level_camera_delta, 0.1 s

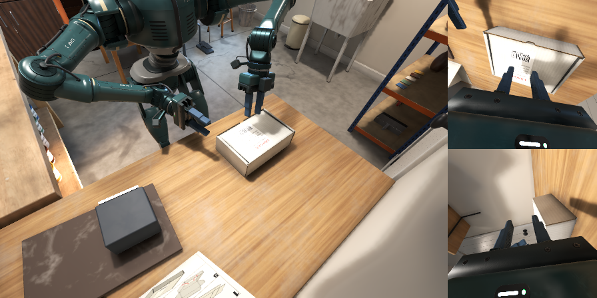R -31 486 473, 80 6 -60, -5 100 4, 40. L 120 470 535, -1 94 -35, 80 22 56, 35. Base. Camera 610, 4 78 62, 100 -5 0

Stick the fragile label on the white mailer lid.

R500500500 L521477526500500500516 B500500500
